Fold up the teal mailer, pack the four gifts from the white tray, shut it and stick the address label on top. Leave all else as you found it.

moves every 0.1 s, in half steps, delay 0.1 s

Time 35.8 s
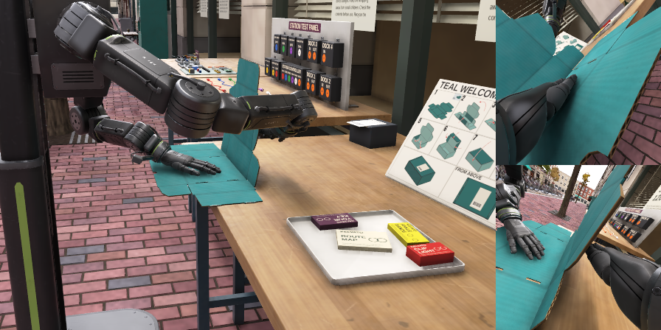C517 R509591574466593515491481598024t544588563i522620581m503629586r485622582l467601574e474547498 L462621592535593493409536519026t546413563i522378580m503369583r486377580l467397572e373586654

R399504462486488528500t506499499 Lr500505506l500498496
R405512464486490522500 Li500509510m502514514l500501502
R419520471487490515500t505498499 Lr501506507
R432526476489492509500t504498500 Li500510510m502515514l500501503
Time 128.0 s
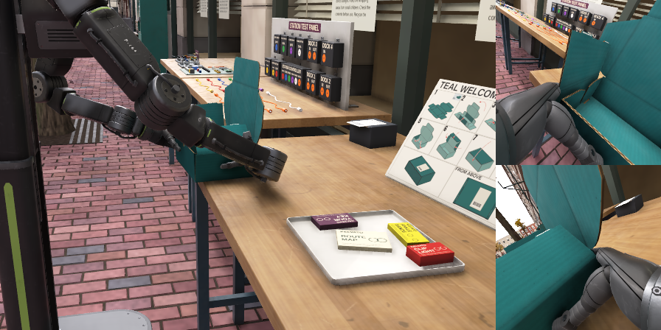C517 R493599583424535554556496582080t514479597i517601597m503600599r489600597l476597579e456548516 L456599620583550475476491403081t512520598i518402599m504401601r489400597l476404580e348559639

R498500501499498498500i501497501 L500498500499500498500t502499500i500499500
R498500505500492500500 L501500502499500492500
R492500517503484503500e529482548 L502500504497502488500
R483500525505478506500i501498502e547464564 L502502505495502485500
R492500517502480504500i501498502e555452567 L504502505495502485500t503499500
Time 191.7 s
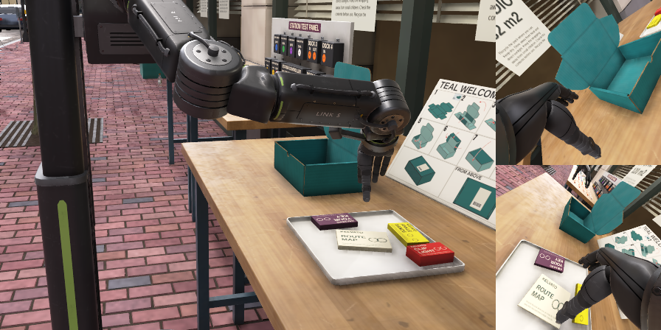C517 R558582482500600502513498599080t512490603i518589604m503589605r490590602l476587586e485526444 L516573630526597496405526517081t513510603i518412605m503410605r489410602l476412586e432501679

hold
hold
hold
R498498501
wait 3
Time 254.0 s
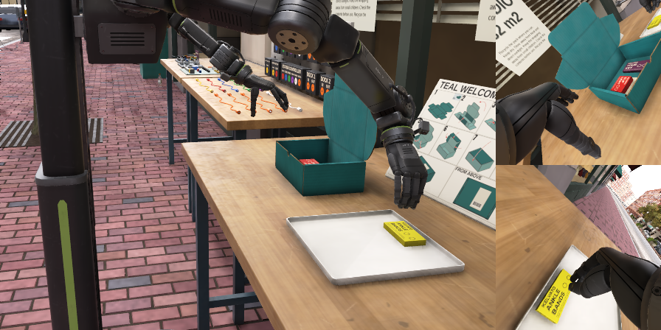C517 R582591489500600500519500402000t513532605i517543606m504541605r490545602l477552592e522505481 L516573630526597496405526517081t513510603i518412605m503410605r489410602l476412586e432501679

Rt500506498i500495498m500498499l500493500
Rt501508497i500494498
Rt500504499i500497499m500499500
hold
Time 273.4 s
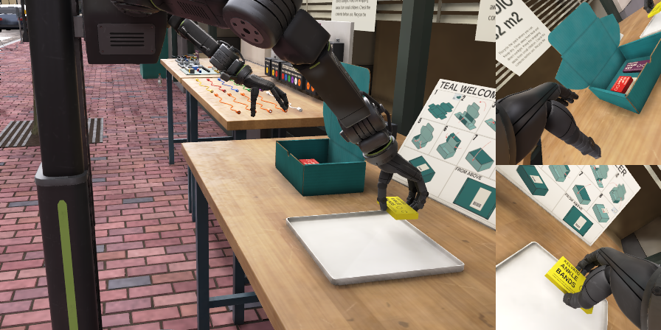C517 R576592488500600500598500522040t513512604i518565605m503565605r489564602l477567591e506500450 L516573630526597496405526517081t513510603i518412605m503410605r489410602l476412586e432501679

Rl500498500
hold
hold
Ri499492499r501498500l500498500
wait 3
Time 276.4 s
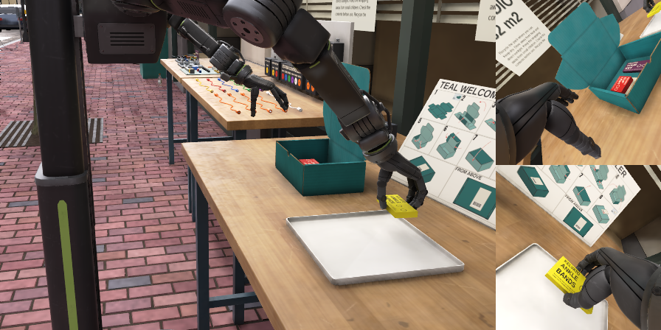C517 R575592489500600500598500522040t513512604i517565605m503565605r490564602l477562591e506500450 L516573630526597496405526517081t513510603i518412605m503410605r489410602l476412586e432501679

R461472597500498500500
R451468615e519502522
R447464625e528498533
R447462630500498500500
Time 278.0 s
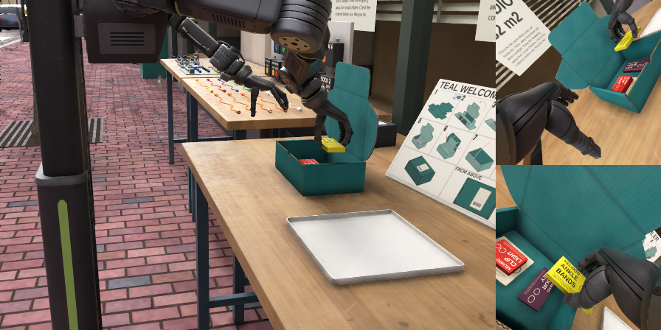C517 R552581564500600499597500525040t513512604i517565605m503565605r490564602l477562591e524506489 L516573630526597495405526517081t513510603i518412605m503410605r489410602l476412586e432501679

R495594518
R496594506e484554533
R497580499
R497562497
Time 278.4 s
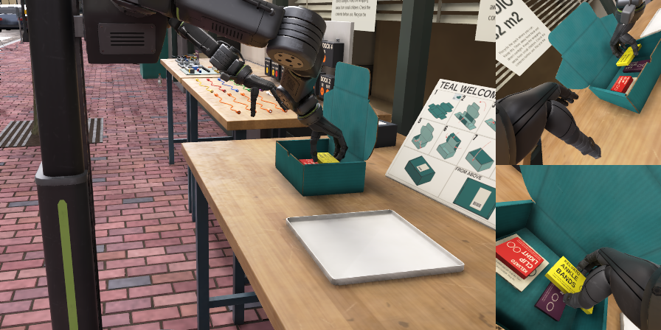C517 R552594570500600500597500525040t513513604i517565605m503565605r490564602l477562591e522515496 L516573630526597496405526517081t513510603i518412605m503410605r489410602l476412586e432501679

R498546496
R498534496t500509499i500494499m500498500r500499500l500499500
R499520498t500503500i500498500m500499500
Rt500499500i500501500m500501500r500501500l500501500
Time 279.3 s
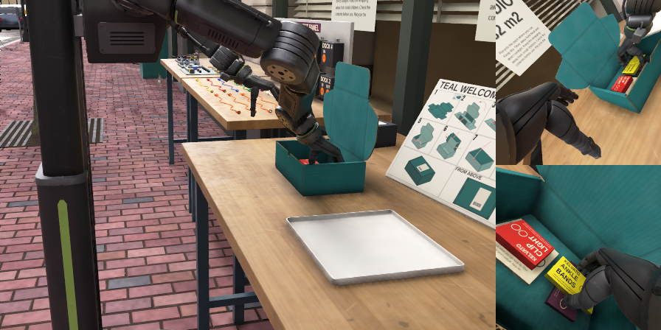C517 R551604570500600500597500526045t513510605i517568605m503567605r490566602l477565591e520521499 L516573630526597495405526517081t513510603i518412605m503410605r489410602l476412586e432501679

R499500498i501508500m500508500r500506500
Ri501506500m500507500
R499498498i501500500l500501500
R499486498i500498500
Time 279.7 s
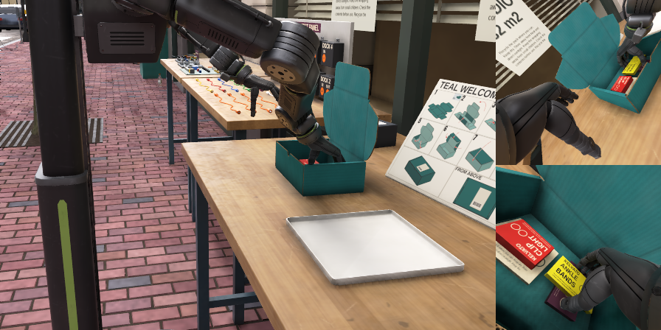C517 R551604570500600500597500526059t513504605i518577605m503575605r490574602l477576591e520521499 L516573630526597495405526517081t513510603i518412605m503410605r489410602l476412586e432501679

R499470498i500497500
R499442498m500498500
R499416498m500497500e519450483
R497390497m500497500e522432477
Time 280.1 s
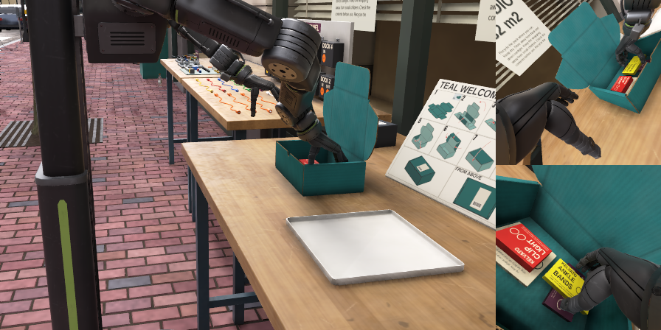C517 R552600570500600500597500525060t513504605i518575606m503578605r490574602l477576591e521519498 L516573630526597495405526517081t513510603i518412605m503410605r489410602l476412586e432501679

R497370497501498497500t500503500i500498500m500498500r500498500l500497500e522422470
R496358491503496492500t500505500i500492500m500493500r500495500l500495500e517420459
R494352487505492487500i500496500m500495500l500495500e511422451
R492350482506488480500t499505500i500496500m500495500r500495500l500495500e506422445
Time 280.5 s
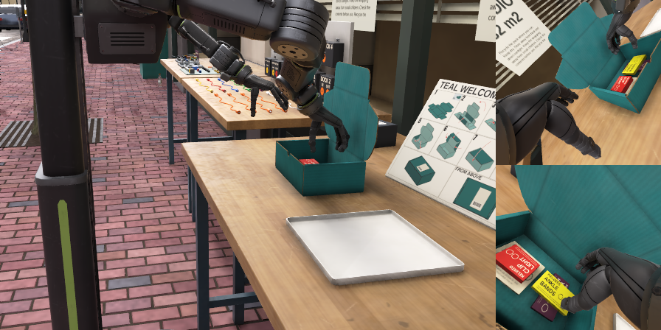C517 R551582570502600501597498526054t513506605i518572606m503573605r490572602l477573592e524508493 L516573630526597495405526517081t513510603i518412605m503410605r489410602l476412586e432501679

R490350478509484476500t499504500i500496500m500495500r500495500l500496500e499424441
R489350476510484474500t500504500
R489352476510484474500t500502500i500499500m500499500
R490364478508484474500t501507499i500496499m500499499
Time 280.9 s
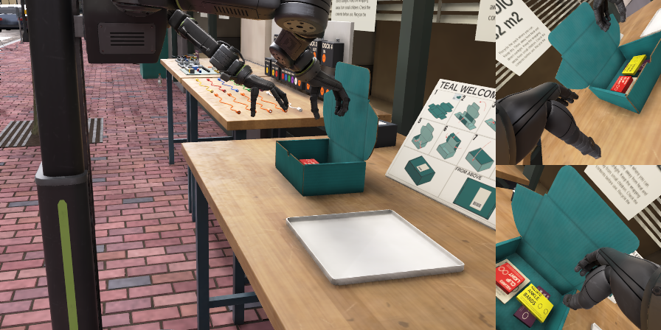C517 R551559567513599505594486532043t512511605i518566606m503567605r490566602l477567592e524496484 L516573630526597495405526517081t513510603i518412605m503410605r489410602l476412586e432501679

R490380483507486477500t500501500i500499500m500499500e487444451
R492406486507490481500t500504500i500497500m500498500
R495430489505492487500t500498500i500501500
R497458493t500499500i500501500
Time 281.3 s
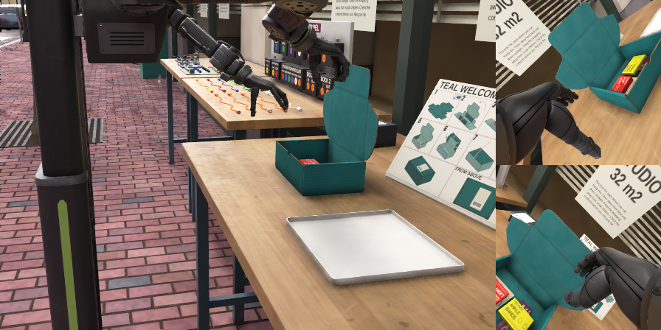C517 R550540565525596511588473539037t513515604i518564605m503565605r490566602l477567592e522488476 L516573630526597495405526517081t513510603i518412605m503410605r489410602l476412586e432501679

R498478495
Rm500501500
hold
hold
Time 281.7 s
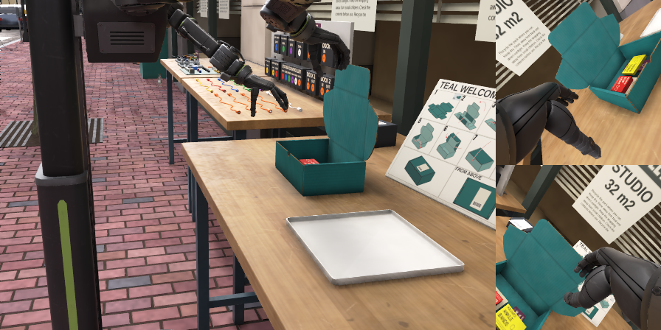C517 R550535564528595513586469540038t513514604i518565605m503565605r490566602l477567592e521485474 L516573630526597495405526517081t513510603i518412605m503410605r489410602l476412586e432501679

hold
hold
hold
R498500496
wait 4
Ri500501500
Rt500496501i500505501m500502501r500501500
Rt500489501i500513501m500509501r500506501l500502500
Rt500482500i500517500m500516501r500513501l500509499
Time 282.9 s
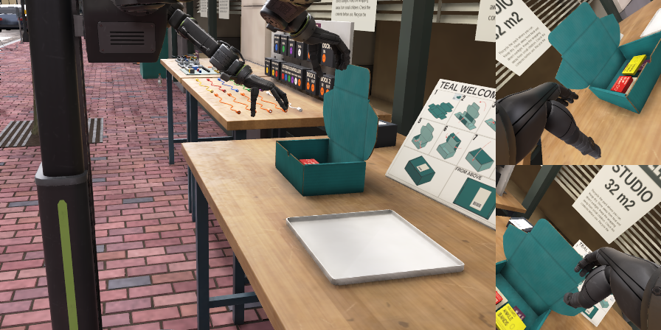C517 R550535564528595513586469540043t513512605i518568606m503567605r490566602l477567592e521485474 L516573630526597495405526517081t513510603i518412605m503410605r489410602l476412586e432501679

Rt500481499i500516499m500516501r500515501l500513497
Rm500514499r500516499l500517494
Rt500493498i500506499m500510499r500512499
Rt500497499i500503499r500508499
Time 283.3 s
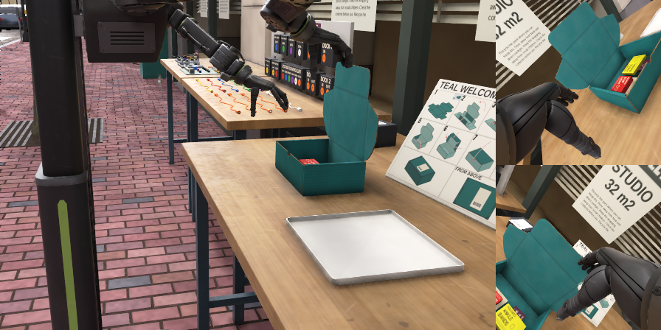C517 R550535564528595513586469540080t513492604i518586605m503585606r490584603l477583588e521485474 L516573630526597495405526517081t513510603i518412605m503410605r489410602l476412586e432501679

Rr500504499
hold
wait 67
R509494505500502504500t500508502i500497501m500497500r500496500l500483506 L505502491501510502500t500492501i500503501m500504500r500503500l500502501
R521488512496506511500t500513502i500491501m500491500r500491500l500477506 L515506484499522503500t500487501i500509501m500509500r500509500l500506503
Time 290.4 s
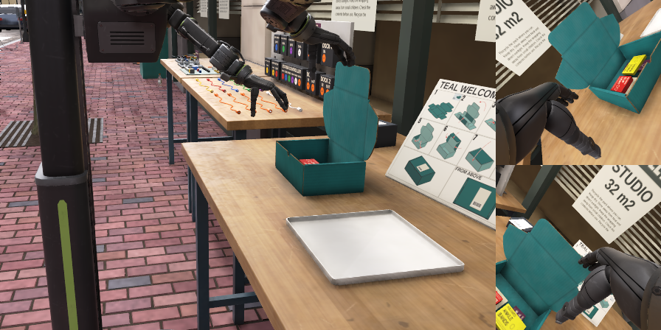C517 R550535564528595513586469540080t512489603i518588604m503590606r490590602l477587586e521485474 L516573630526597495405526517081t513510603i518412605m503410605r489410602l476412586e432501679

R544478524492512521500t500515501i500488501m500488500r500488500l500478504 L524512476500534504500t500485501i500512501m500513500r500511500l500508504
R564470535489516529500t500511500i500490500m500489500r500488500l500492501 L530516469501542506500t500487500m500512500r500511500
R579464543487520534500t500508499i500491499m500489499r500488500l500496500 L534516465501548508500t500488500i500504498m500512500r500511500l500506503
R583462548486520537500t500510500i500490500m500488500r500488500l500495500e515464592 L536516464500550509500t500488500i500505499m500512500r500511500l501509502
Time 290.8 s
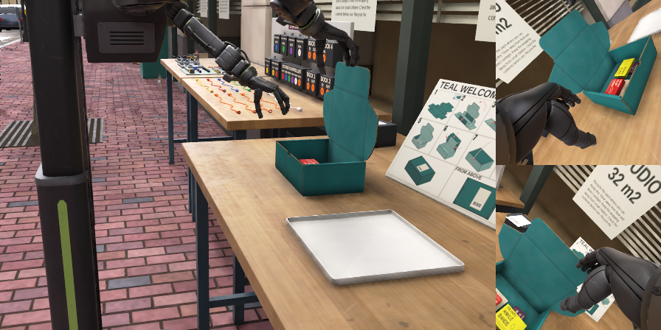C517 R555533566520598508591479536060t513505605i518576606m503578606r490578602l477564591e523483479 L519575627522597492408524530058t513495605i518425607m503423605r489421602l476419590e437500678

R577466544488520536500t500512500i500489500m500488500r500488500e512470594 L536514464500552509500t500493500i500509499m500512500r500511500l501513502
R567474540490516531500t500511500i500488500m500488500r500488500l500495500e506470592 L537514466501552506500t500495500i500511500m500505500r500510500l500511501
R548500529493512523500t500510500i500488500m500488500r500488500l500497500e503478573 L537514466501552506500i500510500m500505500r500505500l500504500
R530528517496508515500t500501500i500497500m500499500r500494500l501500500 L537514466501550508500t500496499i500501500m500501500r500504500l500504500
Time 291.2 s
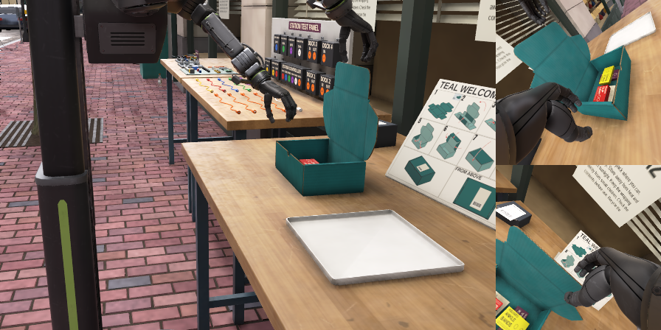C517 R567528573500600500596500527034t513517605i518564606m503564605r490563602l477559592e525478493 L525578621515598486419520555037t513484605i518433605m503436605r489435603l477433592e453493674

R516554506t501508498i500495499m500498499r500496500l500499500 L537514466501550508500t500501500i500501500m500502500l500500499
R506572499t500503500i500497500m500496500 L536514464501550508500t500498500i500503500l500503500e606478423
R501582497t500505499i500496499m500497500 L536516464501552508500t501492499i500508499m500503500e593498425
R498584496t500509498i499494499m500497500 L534518463501550508500t500497500i500504500m500504500r500503500l500505500e577518432
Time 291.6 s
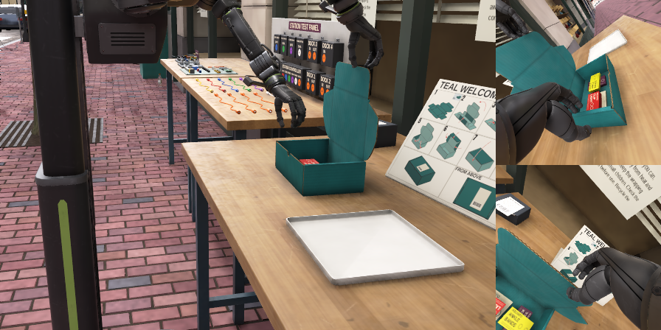C517 R571534576493600498597507524021t513524604i518556605m503558605r490556602l477557592e526479499 L531580616507598484436517575032t513483604i518437605m503438605r489439603l477435592e470486664

R497572499t500499500i499500500m500499500 L527530468501542508500t500501500i500501500m500501500r500504500l500505500e562538443
R497558497t500503500i500498500m500498500r500495500l500495500e502530504 L520542476502532505500t500497500i500502500m500501500e542556457
R497536499t501506498i500496499m500497499 L510554484502520504500t500500501i500502500m500502500e524568471
Rt501515495i500492497m500495498r500495500l500495500 L505560491t500497500m500501500r500504500l500504500e510572482
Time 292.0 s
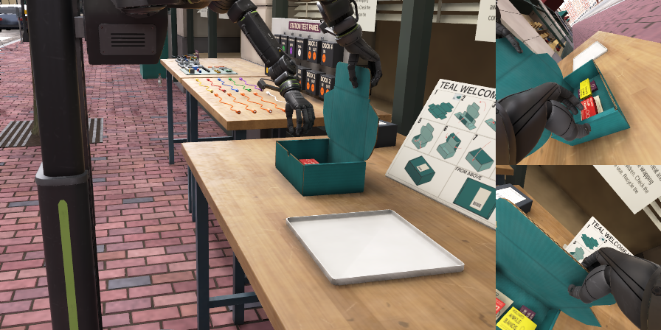C517 R571546576493600498597507524015t513527604i517553605m503555605r490554602l477556592e526485500 L535585611499599483455514588025t513479604i518442605m503441605r489442602l477440592e480490655

Rt500498501i500500501m500498500r500498500l500498500 L499554498t500492498i500505499m500504499r500505500l500505500
Rt499494503i500500502m500497501r500495500l500495500 L498542501t500496500i500504500m500504500r500505500
Rt499490503i500505502r500495500l500495500 L497530499t500497500i500504500m500504500r500506500l500505500
Rm500496500r500495500l500495500 L497520499i500503501m500504501r500506500l500501500e498528496
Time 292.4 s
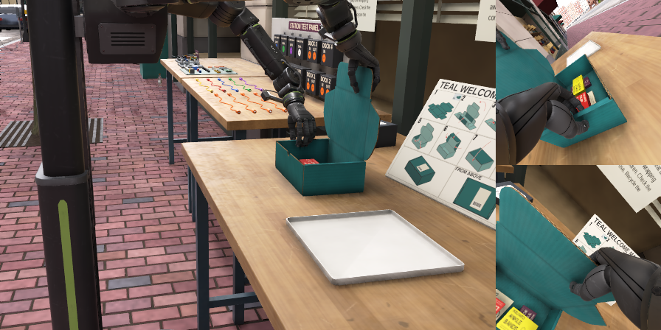C517 R571549576494600498597507524008t513530603i517550605m503552605r490549602l476551592e526486500 L536593610497599484459514590015t513473603i518447605m503444605r489447603l477444592e481499653

Rt500497500m500495500r500495500l501496500 L497516499t500502500i500504500m500504500r500501499e494528501
Rm500495500 L498512501i500505500m500505500l500499500e494524501
Rm500495500 L498512501i500505500m500505500e494524501
Rt500501500i500498500m500497500r500501500 L498510501i500505500m500505500
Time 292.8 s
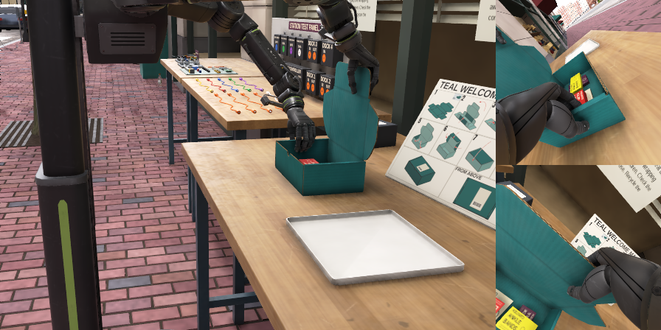C517 R571549576494600498597507524012t512525604i517553606m503546605r490543602l477545592e526486500 L536596610497599484459514590012t513475604i518451605m503449605r489448602l477445592e481503653

Rt501509498i500495498m500499499l500501500 L497508499i500505500m500503500
Rt501515495i500491497m500498498r500501500 Lt500497500i500502499m500501499l500501500
Rt502518494i500490497m500497498l499500500 Lt501492498i500504498m500502498
Rr500497498 Lt501489497i499504497m500503498r501501500
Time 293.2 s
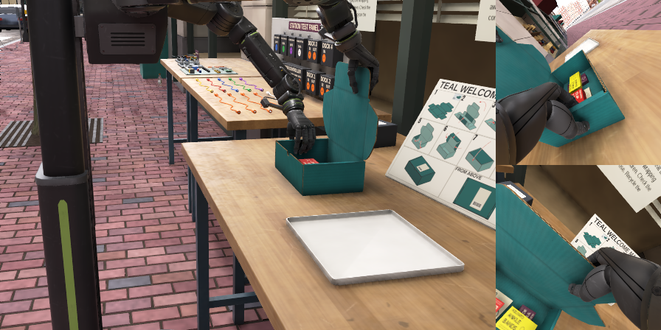C517 R571549576494600498597507524003t513531603i517549604m503544604r490544603l477545592e526486500 L536598610498599484459514590009t513475604i518455606m503452606r489448602l477445592e480505653

Rt501511496m501495498r501495498l500499500 Lt501489497i499505498l500501500
Rt501512496i500496499m501494497l500499500
Li500506498m501504499
Rl500499500 Lt501488496i500507497r500501500l500502499
Rt502513495m500494497l500499500 Lt501486495m501505498
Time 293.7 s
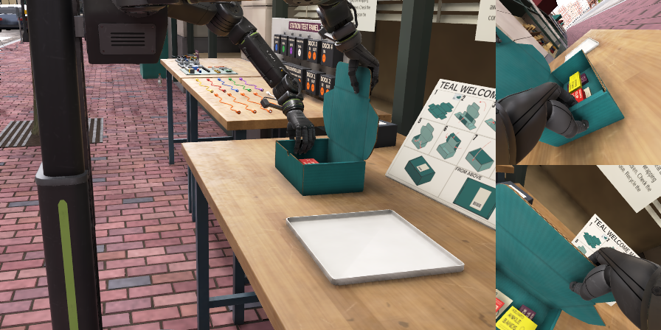C517 R571549576494600498597507524000t513533603i518544604m504544605r490544603l477544592e526486500 L536598610498599484459514590006t513473604i518456605m504453605r490449602l477446592e480505653

Lt501488496m500504498
Ri499496499l500499500 Lt502486495r500502499l500501500
Lt502485495i499508497m500504498
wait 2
R497498497503502483500i500496498m501494498l501499499
R497500497507502468500
R497500497512502455500
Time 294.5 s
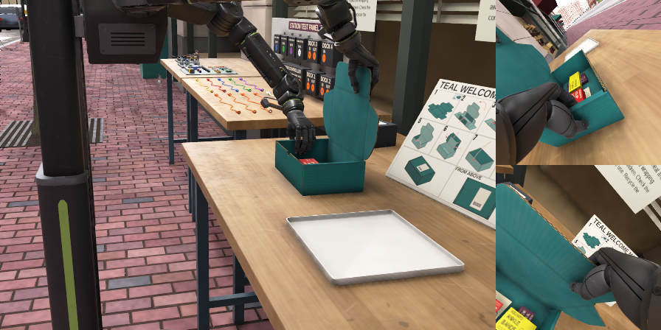C517 R571549576497600499597503524000t513532603i517544604m504543605r490543603l477543592e526486500 L536598610498599484459514590006t512473604i517456605m504453605r490450602l477446592e480505653

R495500498514500450500
R495502498514500448500
R495504498514500448500e501526493
R495506498514500448500
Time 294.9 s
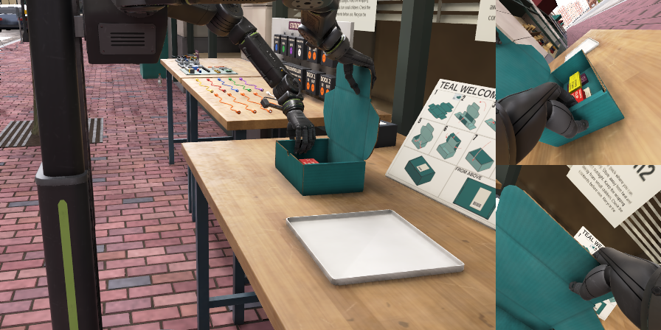C517 R572549576523597505594476523000t513532603i517543604m504543605r490543603l477545592e526487496 L536598610498599484459514590006t512473604i517456605m504453605r490450602l477446592e480505653

R495508498515500447500
R497508499515502447500t501515495
R497510499515502445500e499548512
R499512498515502445500e498552519 L499498498
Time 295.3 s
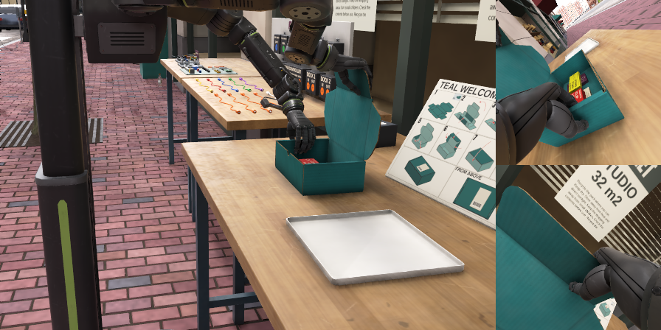C517 R572549576548587512584450521000t513532604i517543603m504542605r490543602l477545592e526492495 L536598610498599484459514590006t512473604i517456605m504453605r490450602l477446592e480505653

R498514501515500445500t501515494e494568516
R498516501515500447500e483608497
R500518500515502447500e469640485
R502518499517502446500l502498499e458648486
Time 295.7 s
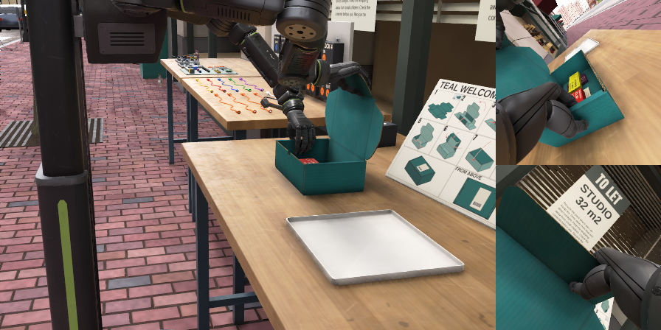C517 R573549576570569518567428518000t513532603i517544604m504543605r490543603l476545592e526501496 L536598610498599484459514590006t512473604i517456605m504453605r490450602l477446592e480505653

R503520497516504444500e454634495 Lt502490497i500504498m500502499r500501500
R503522497515504445500e451618507 Lt502489496i500505498
R504522498515502445500e451606518 Lt502489497i500504498
R505522498515502445500t502513495m500494496l501498499e450596525 Li500505498m500503499
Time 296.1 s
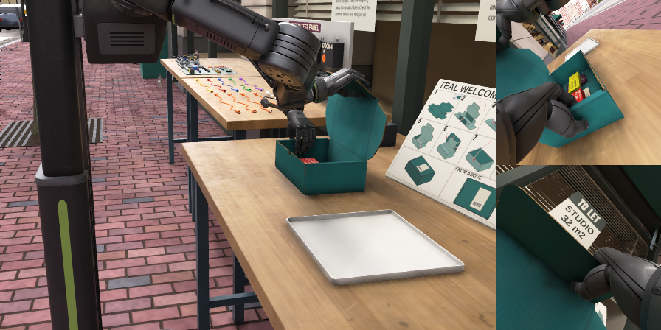C517 R574550577587545521543411511000t513533603i517544604m504544605r490544603l477546592e520521494 L536598610498599484459514590006t512473604i517455605m504453605r490450602l477447592e480505653

R505522498515502445500e448590535 Lt502487496i500506498m500504499
R505522498515502447500e444584545 Lt503485495i500507497r500502499
R504522498514502450500t501509497i500496499m500495498r500496498l501498500e440578552 Lt503484494m500504498
R498518496508500470500t500503499i500499499m500498499r500499499l500499500e451560533 Lt503483494i499509497m500505498
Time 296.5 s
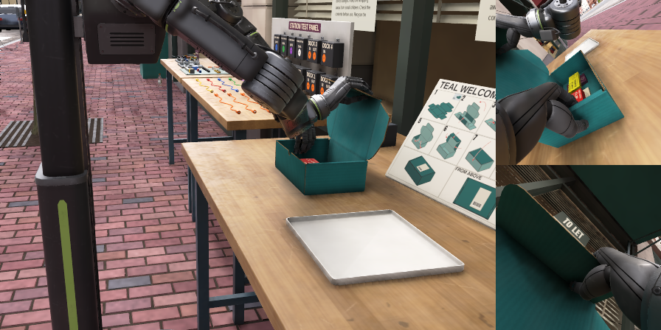C517 R575552577596517524516401504000t513533603i517544604m504544605r490544603l477546592e512535498 L536598610498599484459514590006t513472604i518456605m503453605r490450602l477447592e480505653

R490510493503502492500t500499500i500501500m500501500r500501500l500501500e465540505 Li499508497
R485504491498502510500t500498500i500501500l500502500e476526482
R482498490498502519500t500497500i500501499m500501499r501501500l500502500e482518471
R481496491497500521500t500497500i500501499m500501499r501501499l500502500e485516467
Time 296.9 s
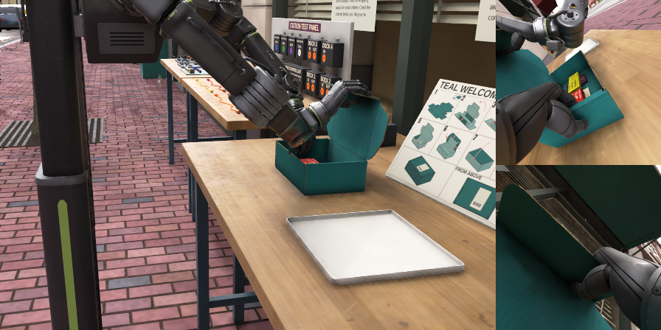C517 R574552577597511524510401503002t513532603i517547605m504547606r489547604l477549592e506542500 L536598610498599484459514590005t513472604i517456605m503453605r490450602l477447592e480505653

R481494491495500522500t500494500i500505500m500506499r500507500l500503499e485514467 L499498498
R478490490496500524500t500488501i500513501m500513500r500518500l500514499e483514468
R472484491497500523500t500487501i500516501m500515500r500513499l500515499e479516468
R457470487502498528500t500490501i500510501m499511500l501516498e467524462
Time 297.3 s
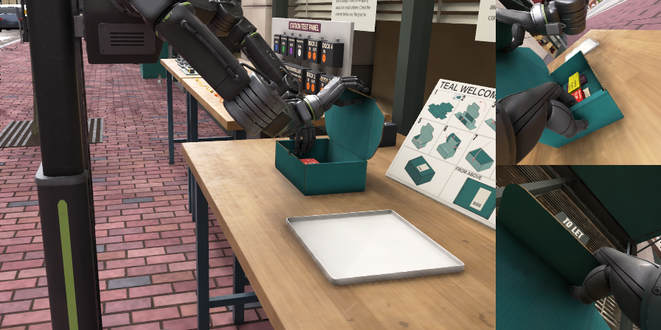C517 R571552576595523523522403505020t513523604i517556605m504556605r490559604l477558592e504544494 L536598610498599484459514590005t513472604i517456605m503453605r490450602l477447592e480505653

R442456483506498532500m499504500r500503499l501511498e463524457
R424442478507496541500r499502500l501508499e455530454
R413432474509496544500t500499500l500501501e442538465 Lt502487496i500506498m500504499r500501500
R415434468512494545500l499495501e435542473 L497494499t501496499i500502499m500501499
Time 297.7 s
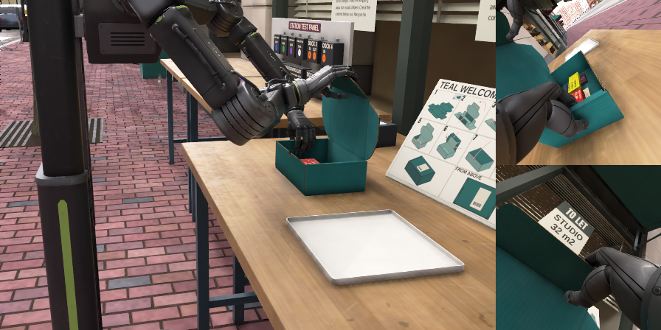C517 R562546573588540525540408503034t513516604i517563605m503563605r490564602l478572590e498548488 L536598610498599484459514590005t513472604i517456605m503453605r490450602l477447592e480505653

R425442466513494543500l499494501e443534480 L497492499t500501500i500499500m500499500r500499500l500499500
R450460472510494531500l500495501e463520486 Lt500501500m500499500l500498500e495504504
R472478482 Lt500502500i500498500m500498500r500498500l500497500
R488492492 Lt500502500i500498500m500497500r500497500l500497500
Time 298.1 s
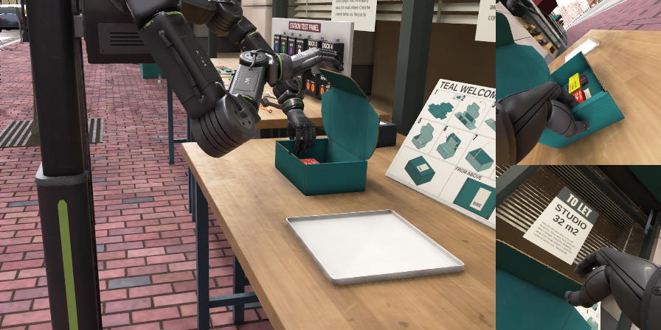C517 R551538569577556530559419500034t513516604i517563605m503563605r489564602l477566592e490553484 L536597610498599484459514590009t512475604i518454605m503452606r490449602l477445592e480505653

Lt500505500i500493500m500493500r500494500l500495500
Lt500509500i500486500m500488500r500490500l500491500
Lt500507500r500492500l500493500
Lt500503500r500496500l500497500
